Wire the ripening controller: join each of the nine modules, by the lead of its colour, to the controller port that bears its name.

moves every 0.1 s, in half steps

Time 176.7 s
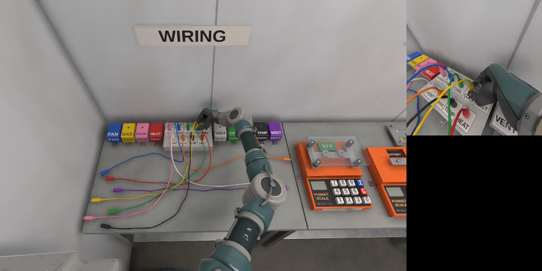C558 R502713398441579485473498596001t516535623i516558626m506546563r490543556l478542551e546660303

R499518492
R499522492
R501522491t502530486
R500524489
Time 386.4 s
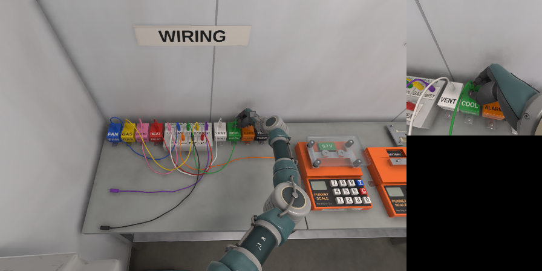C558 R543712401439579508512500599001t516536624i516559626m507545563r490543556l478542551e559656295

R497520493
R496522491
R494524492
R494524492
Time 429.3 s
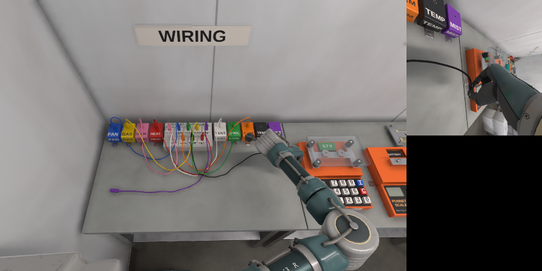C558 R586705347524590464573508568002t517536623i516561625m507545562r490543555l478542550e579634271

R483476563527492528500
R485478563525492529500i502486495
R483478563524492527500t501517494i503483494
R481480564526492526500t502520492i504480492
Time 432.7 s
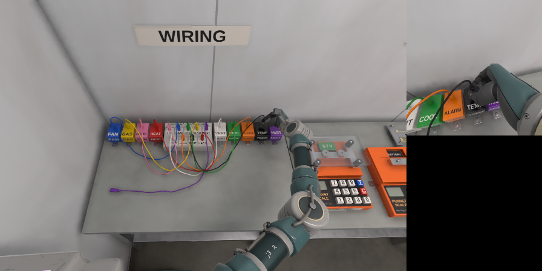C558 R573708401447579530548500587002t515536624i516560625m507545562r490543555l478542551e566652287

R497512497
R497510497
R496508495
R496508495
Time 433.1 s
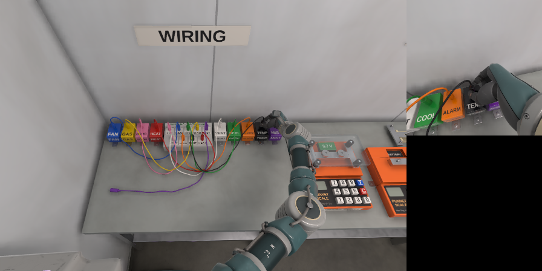C558 R573710401447579530549499587002t515536624i516560625m507545562r490543555l478542551e565654288

Rt503513495i502486495
Rt503517493i502483493
Rt503520492i503479492
Rt503523490i504477490
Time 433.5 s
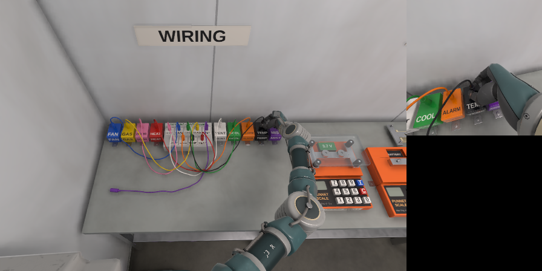C558 R573711401447579530549499587001t516536623i516560625m507545562r490543555l478542551e565655288

R498502494t504527488i505473488
R498506494t504529486i506470486
R497508493i506470485
R497508493
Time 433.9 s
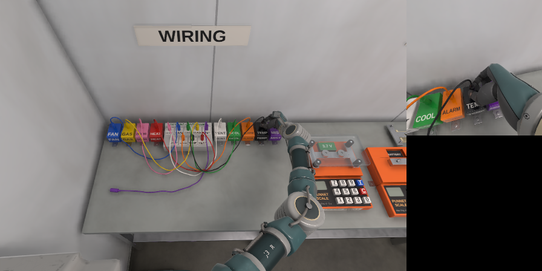C558 R573711401447579531549499587000t516537623i516560625m507545562r490543555l478542551e565655288

hold
hold
hold
R495510493
R494514492
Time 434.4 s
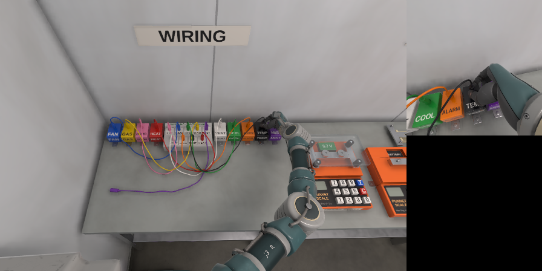C558 R574711401447579531549499587000t516537623i516560625m507545562r490543555l478542551e565655288

R494518492
R494520492497500499500
R494524492
R494526490
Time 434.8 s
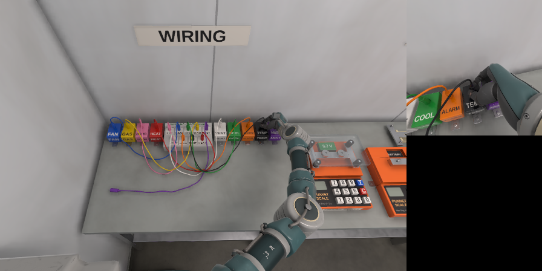C558 R574713401447579531549498587000t516537623i516560625m507545562r490543555l478542551e565656288

hold
hold
hold
R495510493
R496504495t501527487e497494508
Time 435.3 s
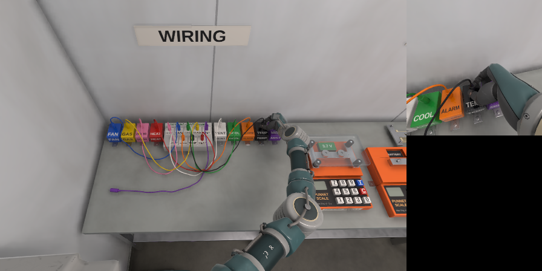C558 R573713401447579531549498587000t517537623i516560625m507545562r490543555l478542551e565656288

R495498498
R495492498
R497492497
Rt502525489i505472487
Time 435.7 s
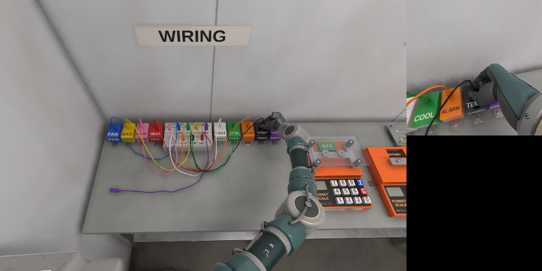C558 R573713401447579530549499587001t515537623i516560625m507545562r490543555l478542551e565654288

Rt502518493i504480492l501501499
Rt501511496i502486495r500501500
Rt501515494i501483493
Ri501483493
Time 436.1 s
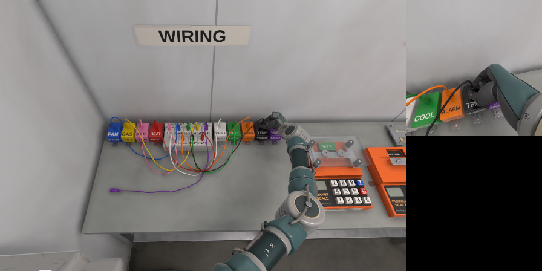C558 R573713401447579530549500587001t515536623i516560625m507545562r490543555l478542550e565654288

Rt502512496i502487496
Rt501504499i501496499
Rt501500500i501501500
Rt501499500i501501500
Rt501498500i500501500
Rt501498500i500502500
Rt500496500i500504500
Rt500496500i500503500m500500501r500499501l500499501
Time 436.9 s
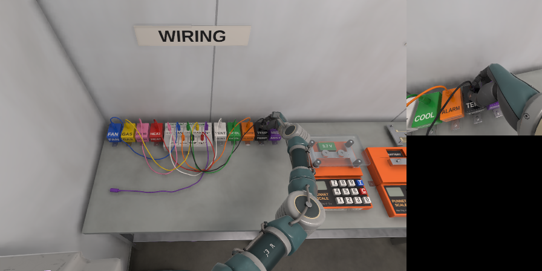C558 R573712401447579530549499587007t515532624i516564625m507545562r490544555l478543550e565654288

Rt500496500i499501500m500499505r500500503l501497503
Ri499500500m500498507r500499505l500498504
Rt500498501m499498508r500498507l500498506
Rm500498504
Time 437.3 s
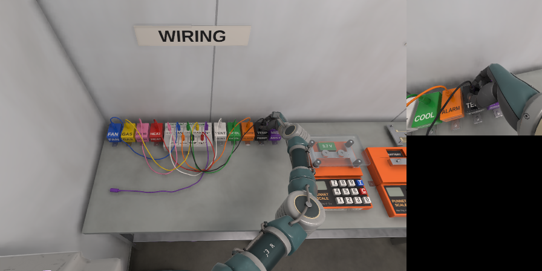C558 R573712401447579530549499587011t515528624i515566625m507543569r490542561l478540555e565654288

Rm500499503r499500503l500500502
Rm500500502r500500502l501500502
R498494496m499502503r500500502
R509478490m500501501
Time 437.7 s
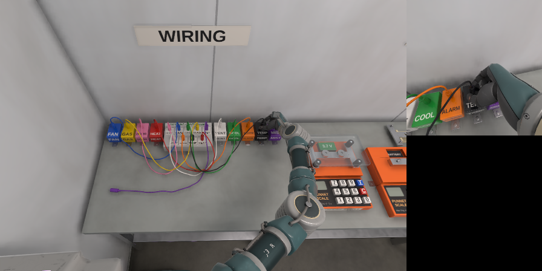C558 R574712401447579530549500587012t515528625i515566625m506543573r490541565l479539558e565654288

R521458483m500501501r500499501l500500501
R530428477r500499501l500500501
R527408476
R503402475500494500500
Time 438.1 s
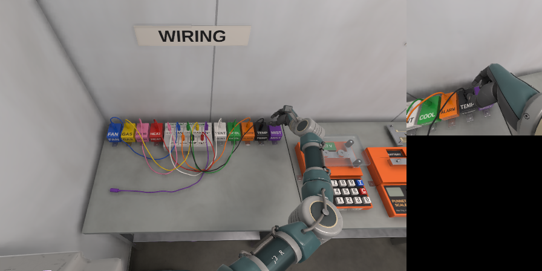C558 R580697397447579530549499587012t515528625i515566625m506543574r490540566l479539559e571648283

R472412473500490500500
R434438465500488500500e529466460
R408466455500488500500e529472454
R395486450501488502500e524480458
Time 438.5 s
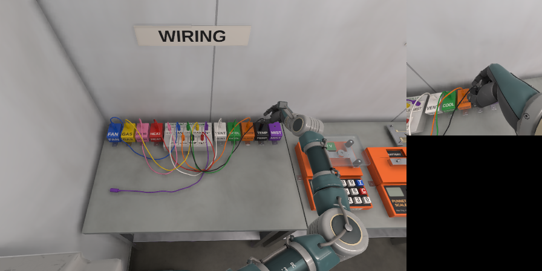C558 R565686389445579526541499591012t515528625i515566625m506543574r490540566l479539559e577640274

R395494450501490502500e518488465
R393500449499492503500
R393502449498492501500
R393504449500492500500
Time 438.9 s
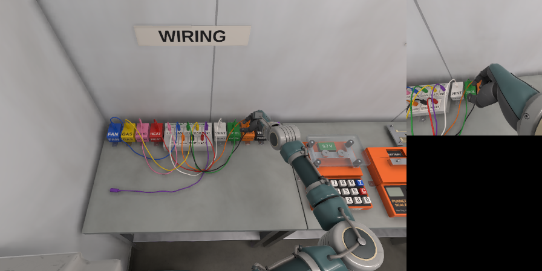C558 R543686379443579522536500593012t515528625i515566625m506543574r490540566l479539559e581638266

R393506451501492502500
R393510451499492503500
R395510450498492501500
R394512448500492500500
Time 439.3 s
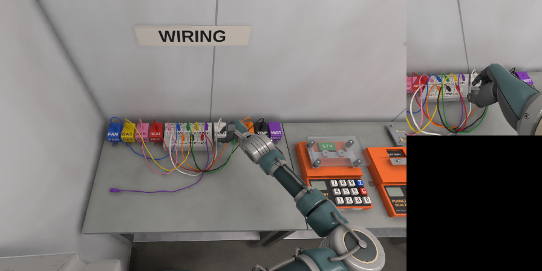C558 R521689369441579519531500595012t515528625i515566625m506543574r490540566l479539559e581638265

R393512451501492502500
R393516451501492502500e491508521
R393516451500492500500
R395516450500494500500
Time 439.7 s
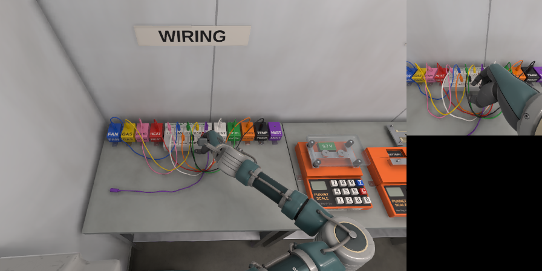C558 R499692359440578516525500597012t515528625i515566625m506543574r490540566l479539559e579641269

R395518450499494503500
R395520450499494503500
R396520452500492500500
R394522453500492500500e464540549
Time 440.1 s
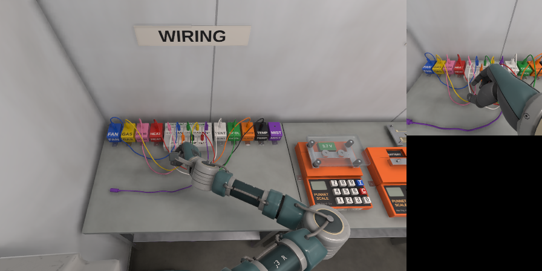C558 R477696349439578513521500598012t515528625i515566625m506543574r490540566l479539559e574648277

R396522452500492500500e455540553
R395526450500492500500e448544554
R396528452500492500500e441550552
R396530452501492502500e434554549
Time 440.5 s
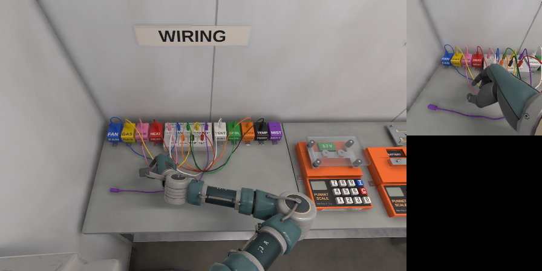C558 R455702339438578509515500599012t515528625i515566625m506543574r490540566l479539559e563658289

R397532454501494502500e430554546
R400536457500492500500
R406540461500492500500
R422540467500492500500
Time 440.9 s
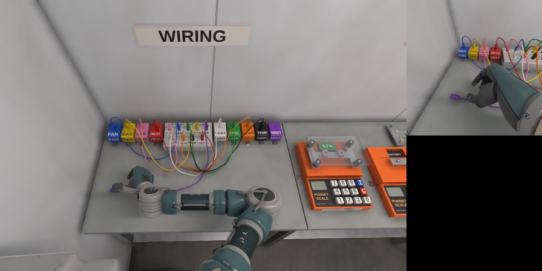C558 R435709331437577506510500600012t515528625i515566625m506543574r490540566l479539559e547670298

R436538475500494500500e449538512
R457534485500496500500e464524508
R473528492e477516503
R486514497
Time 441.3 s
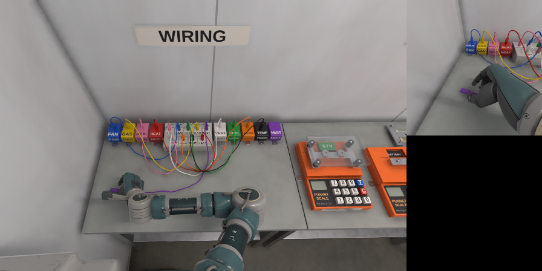C558 R427716328437577504507501600012t515528625i515566625m506543574r490540566l479539559e538676300

hold
R499500498
hold
R499500498
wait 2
R500502500
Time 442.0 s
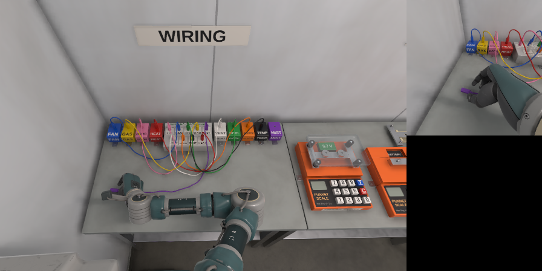C558 R427716329437577504507501600012t515528625i515566625m506543574r490540566l479539559e538676300

hold
hold
hold
R484514502
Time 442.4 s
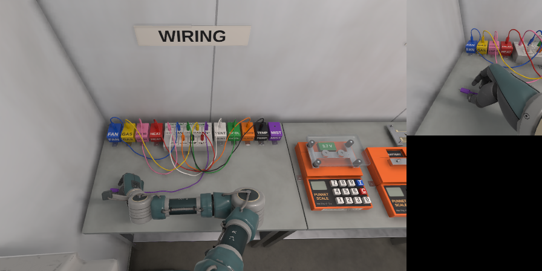C558 R427717329437577504507501600012t515528625i515566625m506543574r490540566l479539559e538676299

R470528506500502500500
R464538508500504500500
R470540506
R481534501
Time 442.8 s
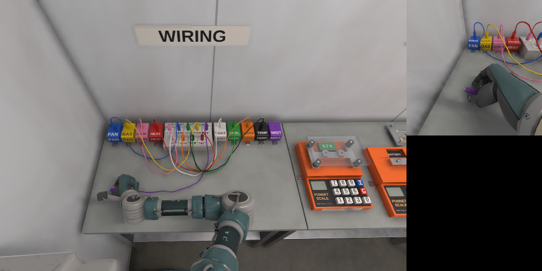C558 R421725331437577505509501600012t515528625i515566625m506543574r490540566l479539559e531681299

R488526498e490510497
R495514498e496504500
Rt499499500e500502500
hold
Rt498499500i499501500
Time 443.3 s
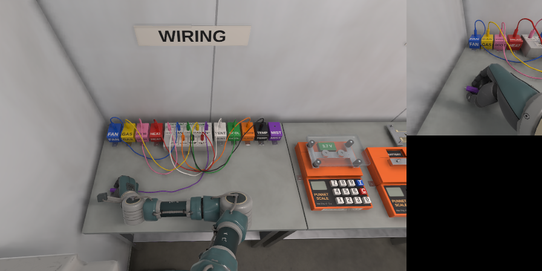C558 R420726331436577505509500600012t517528624i516566625m506543574r490540566l479539559e530683299

Rt498502500i499498500
R499504498t499505500i500496500
R499502498i500495500
Rt498505500i500494500
R498502496t498505500i500494500
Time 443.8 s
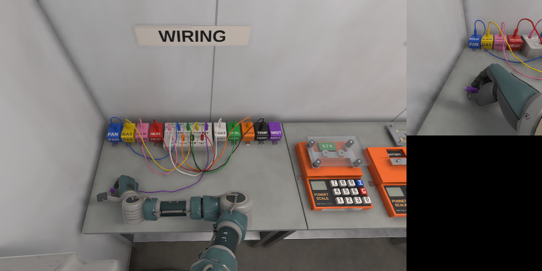C558 R420726331437577505509500600005t516532625i516562626m506543574r490540566l479539559e530683299

Rt499505500i501494500
Rt499502499i500497499
Rt500511496i502488496m500500499r500500499l500500499
Rt501521491i504478490m500500497r500500497l500500497
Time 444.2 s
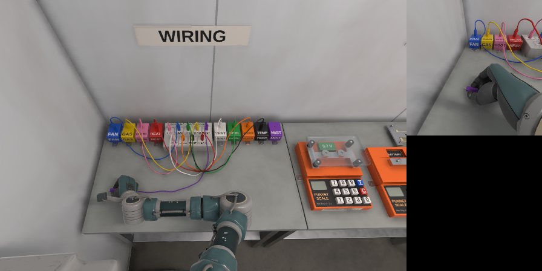C558 R420726331437577505509500600003t516534625i516559626m506543574r490540566l479539559e530683299

Rt502529488i505473487l501500497
Ri504473487m500500497r500500497
Rm500500497r500500497l501501498
Rt502527488m500500497l501501498
